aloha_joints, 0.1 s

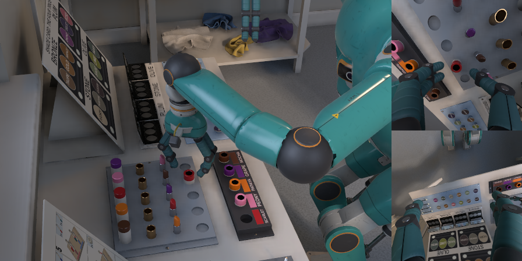R joints 137 55 -65 114 117 -100 4, 385 -49 256, 0 0 -100, 0 100 0, 126, tips 0 -75 146, 12 74 147, -12 74 147. L joints 92 68 -52 102 -94 98 34, 526 240 50, -4 1 -100, 94 -33 -4, 48, tips 0 33 145, 12 -32 147, -12 -32 146. Torso joints 318. Camera 518 1133 816, -1 -80 -60, -100 1 0
[1.603, 1.195, -0.903, 1.773, -1.642, 1.713, 0.587, 0.38, 0.000, 0.033, 0.145, 0.012, -0.032, 0.147, -0.012, -0.032, 0.146, 2.390, 0.962, -1.140, 1.997, 2.047, -1.744, 0.076, 1.00, 0.000, -0.075, 0.146, 0.012, 0.074, 0.147, -0.012, 0.074, 0.147, 0.318]

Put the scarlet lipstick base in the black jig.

[1.599, 1.194, -0.905, 1.773, -1.646, 1.708, 0.586, 0.36, 0.000, 0.031, 0.145, 0.012, -0.029, 0.147, -0.012, -0.029, 0.146, 2.390, 0.962, -1.140, 1.997, 2.047, -1.744, 0.076, 1.00, 0.000, -0.075, 0.146, 0.012, 0.074, 0.147, -0.012, 0.074, 0.147, 0.318]
